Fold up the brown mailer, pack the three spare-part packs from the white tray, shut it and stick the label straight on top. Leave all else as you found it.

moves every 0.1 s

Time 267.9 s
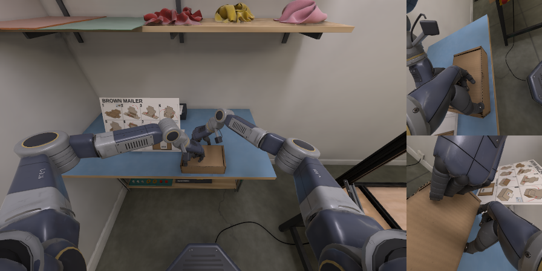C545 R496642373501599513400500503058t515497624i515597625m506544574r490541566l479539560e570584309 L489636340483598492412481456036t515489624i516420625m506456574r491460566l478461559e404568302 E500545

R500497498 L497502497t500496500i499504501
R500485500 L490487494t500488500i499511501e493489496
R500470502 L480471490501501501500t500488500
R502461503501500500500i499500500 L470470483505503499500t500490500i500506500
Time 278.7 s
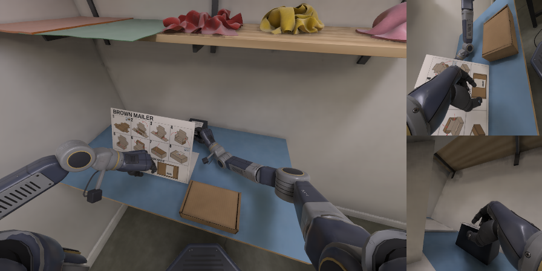C545 R488637391432540561492412548011t515528624i515565625m506544575r490540566l478539560e571605298 L446620317492597523405499470017t515475625i515431626m506456574r490460566l479461559e373568243 E500545

hold
hold
hold
R501499499
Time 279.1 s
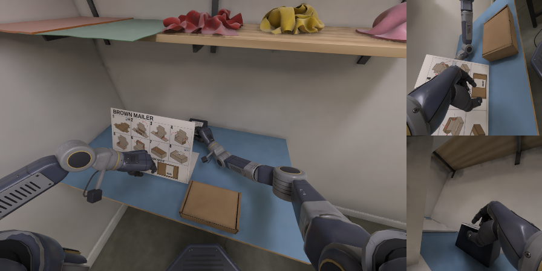C545 R487637392432540562492412548011t515528624i515565625m506544575r490540566l478539560e570605299 L446620317492597523405499470017t515475625i515431626m506456574r490460566l479461559e373568243 E500545

hold
Rt500505500i500496500
hold
Rt500505500i500495500
Rt499504500i500495500
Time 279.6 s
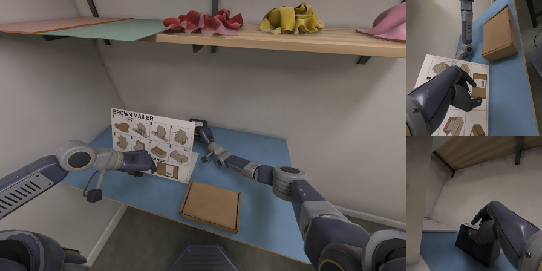C545 R487637392432540562492412548004t515533624i516561625m506544575r490540566l478539560e570605299 L446620317492597523405499470017t515475625i515431626m506456574r490460566l479461559e373568243 E500545

Rt500504500i501495500
Rt500504500i501495500
Rt500504500i501495500
Rt500504500i500495500
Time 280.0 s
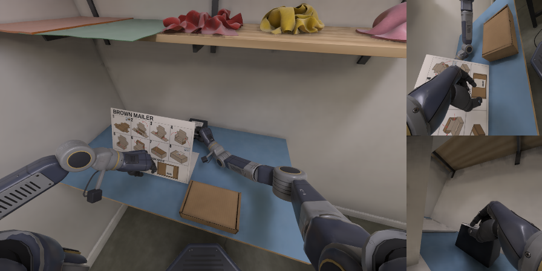C545 R487637392432540562492412548000t515538624i517555626m506544575r490540566l478539560e570605299 L446620317492597523405499470017t515475625i515431626m506456574r490460566l479461559e373568243 E500545

Rt500504500i500495500
Rt500501499i500497499
Rt500506498i501493497m500500498r500500499l501500499
Rt501511496i502491496m500500497r500500497l501500497
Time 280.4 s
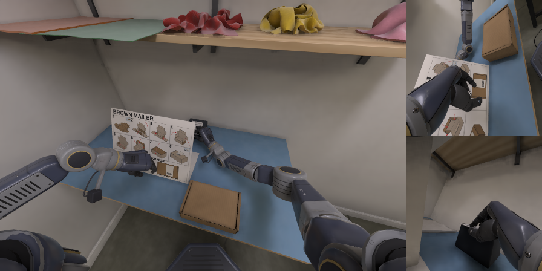C545 R487637392432540562492412547000t515538624i517552626m506544574r490540566l479539559e570605299 L446620317492597523405499470017t515475625i515431626m506456574r490460566l479461559e373568243 E500545

Rt502513496i502491496m500500497
Ri502492496m500500497r500500497l501500497
Ri501492496m500500497r500500497l501500497
Ri501492496m500500497
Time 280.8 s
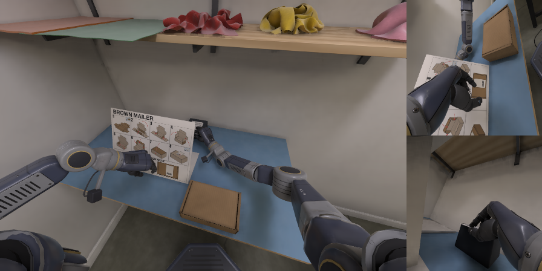C545 R487637392432539562492412547000t515539624i517551625m506544570r490540561l479539555e570605299 L446620317492597523405499470017t515475625i515431626m506456574r490460566l479461559e373568243 E500545

Ri501492496m500500497r500500497l500500498
R500499497i501492496m500500497r500500497l500500498 Lt500493500i500506500
R499493493 Lt500494500
R498487489t502511496i501492496m500500497r500501498l500501498e512498497 Lt501485496i502514496m500500498r500500499l500500499
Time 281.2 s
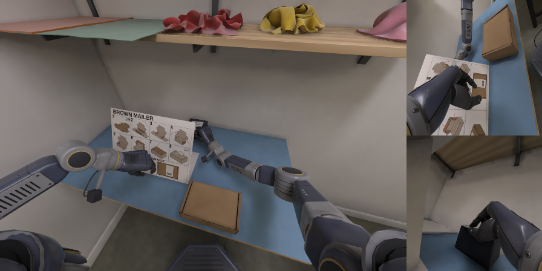C545 R487635390432540562492412548000t515539624i517550625m506544566r490540558l479539553e571605298 L446620317492597523405499470008t515470624i515437626m506456574r490460566l479461559e373568242 E500545

R499481486e516498496 Lt500496500i500505500m499500500r500499500l500500501
R502475489e517498495 Lt500498501i500503501m500500501r500500501
R503470490i501495497m500501498r499501499l500501499e518498494 Lt499502502m500500501r500500501l500500501
R506465490e521498492 Lt500497499i501504499
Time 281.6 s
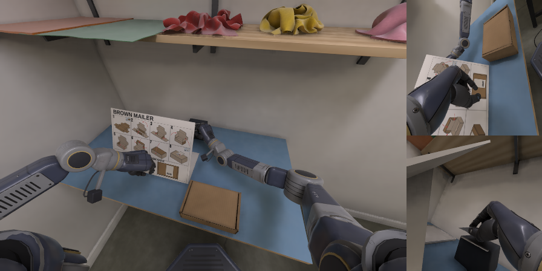C545 R487626386432540562492412548000t514539624i517549625m506544564r490541557l479540552e579605295 L446620317492597523405499470002t515466625i516441626m506457575r490460567l479461560e373568243 E500545

R514460489e526497489 Lt500498500i500501500
R525460487500500501500i501495497r500501499l500501499e531495485
R538471484e537491481
R547483482e540486478
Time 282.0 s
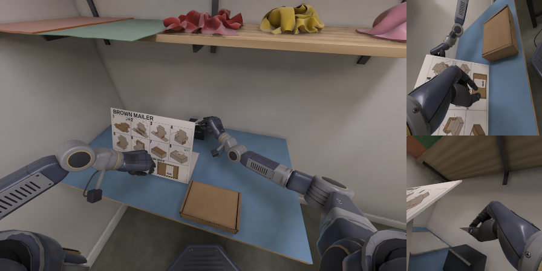C545 R500610380432540562492412548000t514539624i517549625m506545563r490542556l478542551e593603288 L446620317492597523405500470000t515464625i516442626m506456574r490460567l478461560e373568243 E500545

R550491480e540482475
R547496476e537482473
R539502467e533487468
R529506464e525492468
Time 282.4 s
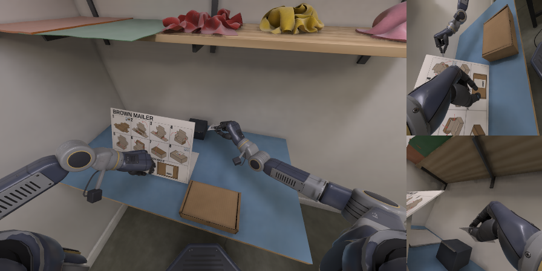C545 R518609368432539562493412548000t514539624i517549625m506545563r490542556l478542550e609597274 L445620317492597523405499470000t515464625i516442626m506456574r490460567l478461560e372568243 E500545

R515504478t504512496i501496498r500501500
hold
R499501499
hold
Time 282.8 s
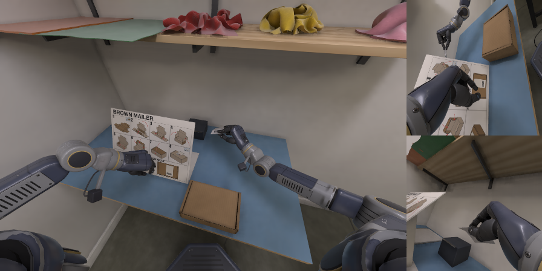C545 R521610364432540562493412548000t515539624i517549625m506545563r490543556l478542550e612596269 L445620318492597523405499470000t515464625i516442626m506456574r490460567l478461560e373568243 E500545

R500500499
hold
B496500496
B486500486
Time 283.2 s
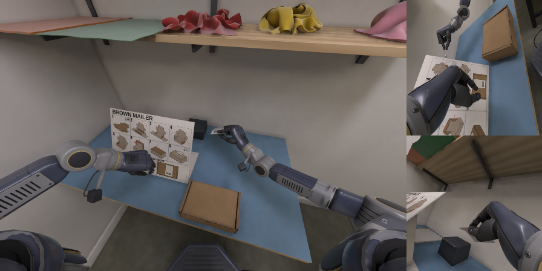C545 R520610364432540562492413548000t515539624i517549625m506545563r490543556l478542550e612596270 L445620317492597522405499470000t515464625i516442626m506456574r490460567l478461560e373568242 E500545

B473501473
B461502461
B451503452
B443504445
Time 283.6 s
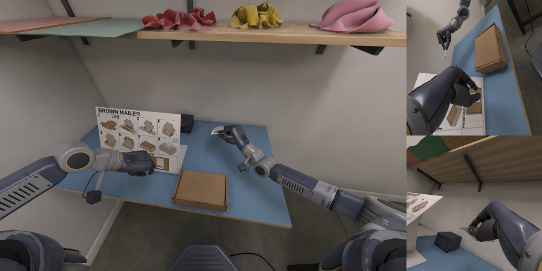C545 R520610364432539562492412548000t515539624i517549625m506545563r490543556l478542550e611596274 L445619317492597523405499470000t515464625i516442626m506456574r490460567l478461560e372568242 E500545

B439504440
B438504437
B439505438
B442504442
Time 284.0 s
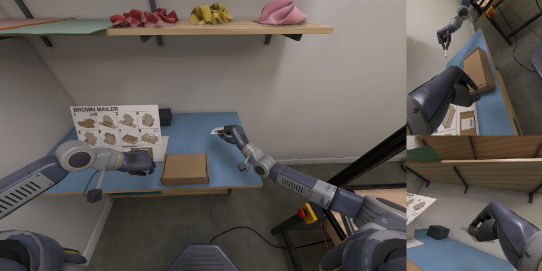C545 R520610365432539562493412548000t515539624i517549625m506545563r490543556l478542550e610596276 L445620318492597523405499470000t515464625i516442626m506456574r490460567l478461560e372568243 E500545

B449503449
B458502458
B468502468
B480501480
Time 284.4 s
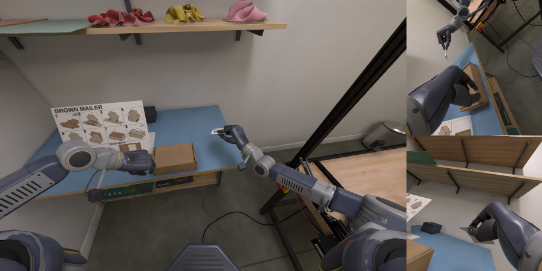C545 R520609365432539562493412547000t515539624i517549625m506545563r490543556l478542550e611596273 L445620318492597523405499470000t515464625i516442626m506456574r490460567l478461560e372568245 E500545

hold
hold
hold
hold
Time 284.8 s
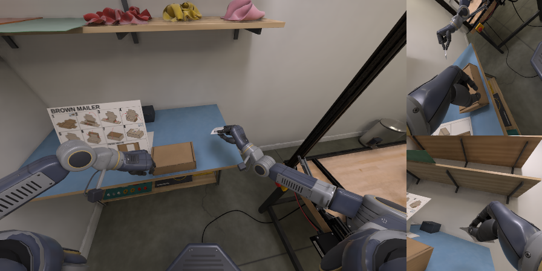C545 R520610364432540562492413548000t515539624i517549625m506545563r490543556l478542550e612596269 L445620317492597522405499470000t515464625i516442626m506456574r490460567l478461560e373568242 E500545

Rt504512496i500497498
hold
hold
hold
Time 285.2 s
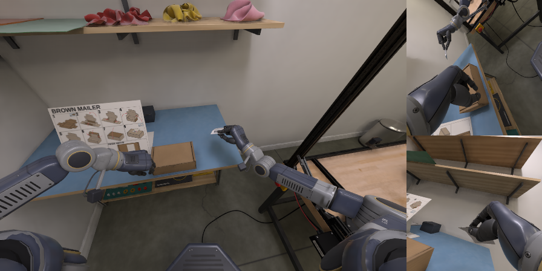C545 R521610365432539562492412548000t515539624i517549625m506545563r490543556l478542550e612596270 L445620318492597523405499470000t515464625i516442626m506456574r490460567l478461560e373568243 E500545

hold
hold
R480499494498496503500t505513495i501497498 L498498506499499499500
R459499489496491506500 L495498514498498499500
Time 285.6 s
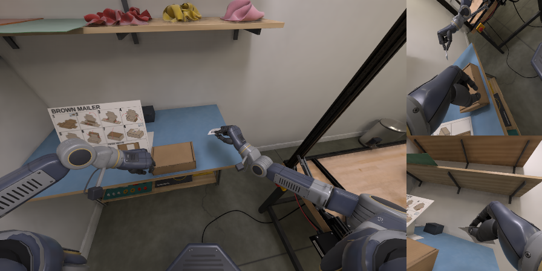C545 R514610363428539558493413549000t515539624i517549625m506545563r490543556l478542550e611597271 L445619320493597522405500469000t515464625i516442626m506456574r490460567l478461560e372568244 E500545

R450500488495490506500e481508522 L494499518497498499500
R450501488495490506500e479508523 L494499519497498499500
R451500487495490507500i500496498e477508523 L494498518497498498500
R452499487495490507500e475506524 L494497517497498498500
